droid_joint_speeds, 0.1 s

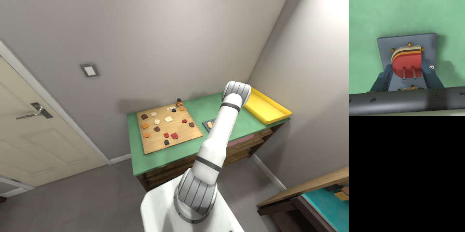R joints 55 58 71 0 51 40, 443 -552 865, 0 0 -100, -100 8 0, 55. Torso joints 544. Base. Head -25 45. Camera -3 116 1578, 64 -30 -71, -42 -91 0

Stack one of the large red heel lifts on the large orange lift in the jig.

[0.01, 0.01, -0.02, 0.00, 0.01, -0.01, 0.39, 0.000, 0.000, 0.000, 0.00, 0.00, 0.00]
